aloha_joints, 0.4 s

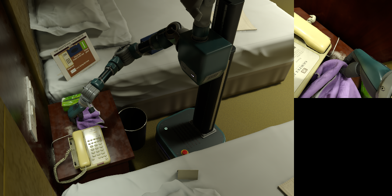R joints 48 37 -57 78 29 -61 51, 664 -202 20, 0 0 -100, 98 -18 0, 0, tips 14 39 125, 22 51 126, 3 49 126, -12 47 122, -27 49 110. Torso joints 441. Base. Camera 791 814 1212, -34 -60 -72, -87 49 -1
[0.842, 0.638, -1.002, 1.360, 0.513, -1.073, 0.891, 0.00, 0.014, 0.039, 0.125, 0.022, 0.051, 0.126, 0.003, 0.049, 0.126, -0.012, 0.047, 0.122, -0.027, 0.049, 0.110, 0.441, 0.000, 0.000, 0.000]

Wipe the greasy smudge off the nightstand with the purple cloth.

[0.952, 0.492, -0.993, 1.010, 0.580, -0.953, 0.718, 0.00, 0.021, 0.081, 0.101, 0.018, 0.026, 0.113, 0.006, 0.036, 0.119, -0.012, 0.048, 0.122, -0.028, 0.050, 0.110, 0.441, 0.000, 0.000, 0.000]
